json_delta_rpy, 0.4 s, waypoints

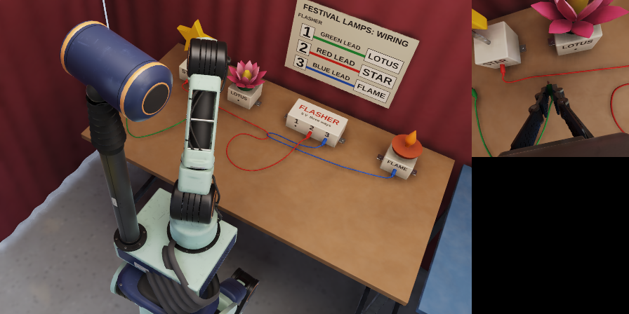R 529 259 69, 34 11 -94, 10 -99 -8, 11. Base. Camera -525 -355 1273, 57 26 -78, 49 -87 7

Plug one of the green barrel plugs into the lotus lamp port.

{"arm": {"position": {"x": 30.2, "y": -70.3, "z": -13.8}, "rotation": {"roll": -4.2, "pitch": -2.9, "yaw": -5.1}, "grip": 0.00}, "base": {"forward": -0.1, "left": 0.0, "turn_left": 0.0}}
